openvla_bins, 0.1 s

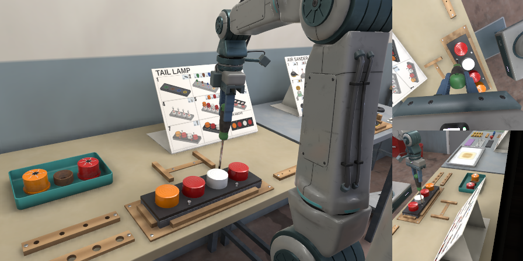R 78 -44 800, -5 91 40, 22 40 -89, 31. Base. Camera 1351, 6 -92 -40

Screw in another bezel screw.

129 128 128 129 86 110 50 128 128 128
